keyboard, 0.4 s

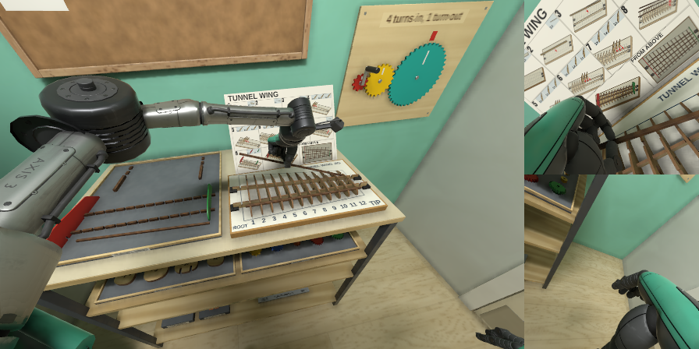R 478 570 21, 0 100 0, 26 0 96, 96, tips 15 -12 123, 21 106 124, 4 106 125, -13 107 122, -28 104 102. L 58 336 465, -8 100 0, 17 1 -99, 0, tips 17 -37 106, 19 -53 108, 7 -45 64, -10 -42 58, -21 -41 52. Base. Head 15 30. Camera 1281, -3 63 78, 100 4 0

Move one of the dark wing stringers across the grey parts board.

L> d1 f21
